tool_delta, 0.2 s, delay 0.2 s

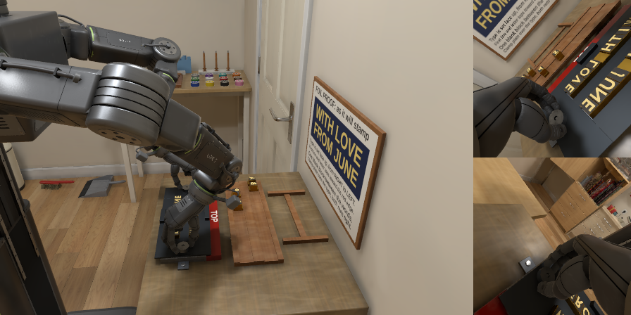R -119 520 565, -3 100 -1, -90 -4 -44, 21, tips 12 21 105, 20 56 106, 6 55 106, -8 34 55, -18 33 50. L -142 520 803, 3 100 0, -100 4 5, 22, tips 13 -22 105, 20 -55 105, 6 -56 106, -8 -34 56, -18 -33 50. Base. Camera 555, 0 47 88, 100 0 0

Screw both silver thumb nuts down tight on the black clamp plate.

R500500501500499516482t502521493i499490497m499491495r500500497l500500498 L500500501500500516483t502475491i498510496m499511495r500500497l501499497 B500500500
